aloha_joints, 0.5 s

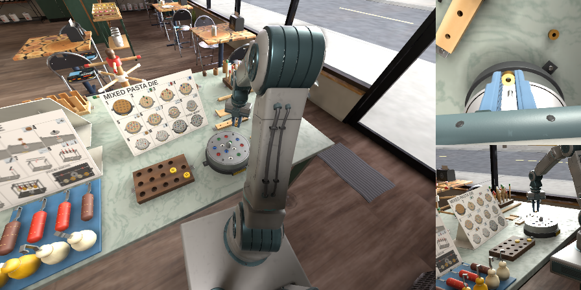R joints 20 20 4 108 -2 52 25, 507 -128 104, 0 0 -100, -63 -77 0, 16. Torso joints 441. Camera -4 127 627, 61 -19 -77, -30 -95 0
[0.341, 0.355, 0.077, 1.886, -0.035, 0.903, 0.440, 0.14, 0.441]

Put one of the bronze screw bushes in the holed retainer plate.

[0.129, 0.206, 0.099, 2.053, -0.018, 0.888, 0.883, 0.06, 0.441]
